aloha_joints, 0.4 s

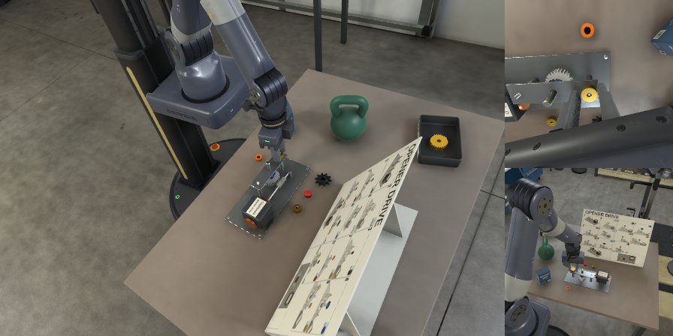R joints 24 36 105 0 38 -31, 405 -153 814, 1 0 -100, -13 99 0, 28. Torso joints 451. Base. Camera 754 -677 1541, -42 48 -77, 86 48 -17
[0.417, 0.626, 1.839, -0.001, 0.669, -0.549, 0.25, 0.451, 0.000, 0.000, 0.000]

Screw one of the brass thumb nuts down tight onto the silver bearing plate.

[0.415, 0.626, 1.838, -0.006, 0.671, -1.454, 0.25, 0.451, 0.000, 0.000, 0.000]
